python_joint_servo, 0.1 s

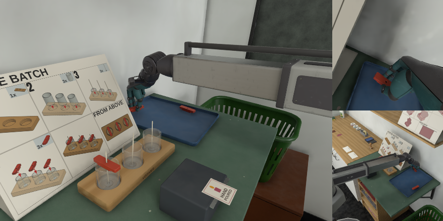R joints 29 85 278 -9 -49 15, 802 -434 44, 0 0 -100, 76 -65 0, 15, tips 15 31 122, 24 61 122, 7 61 123, -8 28 67, -16 30 58. Torso joints 709. Camera 544 349 426, 15 -89 -43, -98 -19 5
arm.servo_j([0.514, 1.486, 0.278, -0.157, -0.853, 0.259])
arm.gripper.move(0.015)
arm.move_thumb(0.015, 0.031, 0.122)
arm.move_index(0.024, 0.061, 0.122)
arm.move_middle(0.007, 0.061, 0.123)
arm.move_ring(-0.008, 0.028, 0.067)
arm.move_little(-0.016, 0.030, 0.058)
torso.move(0.709)

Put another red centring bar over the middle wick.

arm.servo_j([0.502, 1.547, 0.277, -0.221, -0.932, 0.369])
arm.gripper.move(0.000)
arm.move_thumb(0.016, 0.045, 0.117)
arm.move_index(0.023, 0.053, 0.121)
arm.move_middle(0.006, 0.054, 0.120)
arm.move_ring(-0.008, 0.029, 0.064)
arm.move_little(-0.016, 0.031, 0.057)
